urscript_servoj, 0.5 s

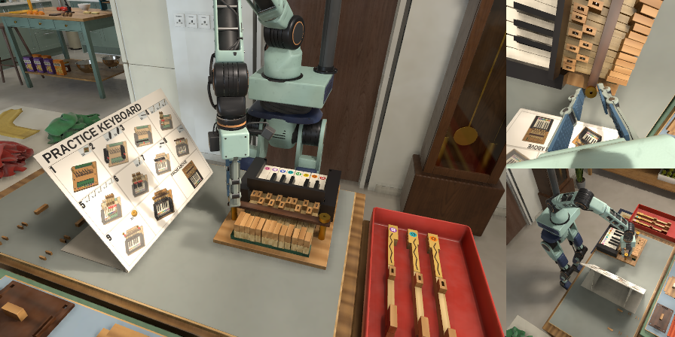R joints 15 48 27 95 -30 43 -97, 568 39 104, 3 0 -100, 83 55 2, 34. Torso joints 437. Base. Camera 1144 308 579, -79 -30 -54, -35 94 0
servoj([0.2675, 0.8318, 0.4794, 1.6557, -0.5251, 0.7546, -1.6997])
rq_move(192)
set_torso([0.437])
set_base([0.000, 0.000, 0.0000])

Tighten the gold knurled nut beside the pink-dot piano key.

servoj([0.3690, 0.8747, 0.6208, 1.6612, -0.6655, 0.7935, -2.2380])
